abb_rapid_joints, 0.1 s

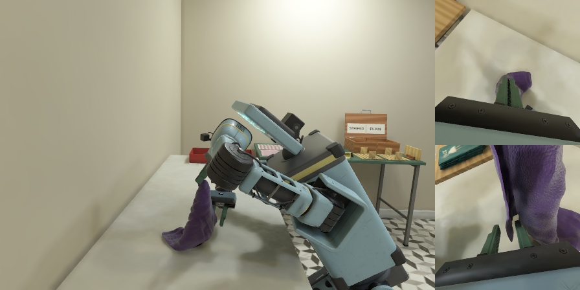R joints 109 32 -78 126 -108 55 16, 412 54 94, 12 73 -67, 98 -18 -1, 32. L joints 151 26 -82 117 -93 108 -75, 471 105 271, 56 19 -81, 31 -95 -1, 3. Torso joints 311. Base. Camera 315 1151 597, 9 -98 -19, -100 -10 3
T_ROB_R: MoveAbsJ [109.4,31.5,-77.5,126.2,-107.9,54.5,16.0], vmax, fine, tool0;
T_ROB_R: g_MoveTo 32.0;
T_ROB_L: MoveAbsJ [151.3,26.0,-82.2,117.5,-93.2,108.0,-74.6], vmax, fine, tool0;
T_ROB_L: g_MoveTo 3.0;
Set_torso [310.8];
Set_base [0.0,0.0,0.0];

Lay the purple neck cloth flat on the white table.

T_ROB_R: MoveAbsJ [109.4,31.6,-77.5,126.0,-107.6,54.5,15.6], vmax, fine, tool0;
T_ROB_R: g_MoveTo 22.0;
T_ROB_L: MoveAbsJ [151.3,26.0,-82.2,117.4,-93.2,108.0,-74.5], vmax, fine, tool0;
T_ROB_L: g_MoveTo 0.5;
Set_base [0.0,-0.2,0.0];
